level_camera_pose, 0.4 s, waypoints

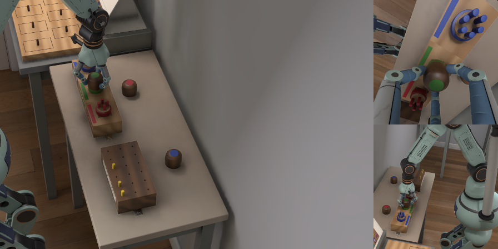R -198 1332 1440, 0 100 0, 95 1 32, 47, tips 0 -30 146, 28 15 145, -28 15 146. Base. Camera 1427, 5 72 69, 100 -7 0
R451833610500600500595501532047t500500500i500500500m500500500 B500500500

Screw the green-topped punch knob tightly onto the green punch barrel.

R451834610499600499596500473032t500515495i481491493m517488493
